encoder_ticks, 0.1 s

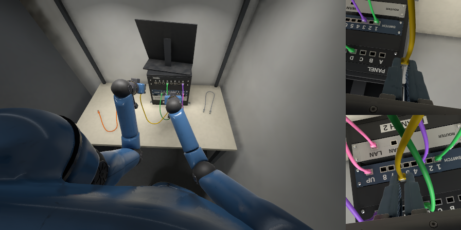R joints -43 30 86 -22 -62 25, 632 202 176, 79 29 -53, -33 94 3, 11. L joints 21 17 133 10 -100 -7, 560 361 266, 76 11 -64, -14 99 0, 11. Torso joints 665. Base. Camera 100 23 742, 56 19 -81, 32 -95 0
1556,2387,3023,1798,1345,2338,11,2291,2238,3561,2163,912,1972,11,665,0,0,2048

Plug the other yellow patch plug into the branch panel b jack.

1557,2382,3013,1797,1359,2343,6,2290,2238,3561,2163,911,1972,6,665,0,0,2048
